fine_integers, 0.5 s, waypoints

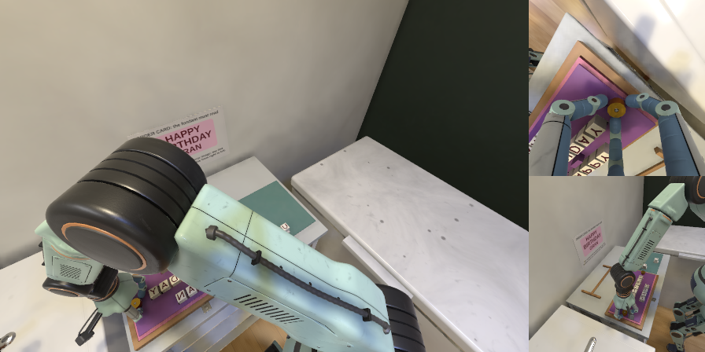R 365 372 865, 1 0 -100, 98 21 1, 31, tips 0 -24 145, 20 12 146, -22 10 146. Base. Camera 37 165 1544, 56 -39 -73, -57 -82 0
36514,37178,86458,19685,24392,142,3129,0,-2372,14529,1954,1169,14561,-2229,1002,14554,0,0,0

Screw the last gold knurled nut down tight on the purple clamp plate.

36519,37176,86856,19698,24381,143,4144,0,-2814,14652,2467,1458,14604,-2457,1418,14673,3,2,0
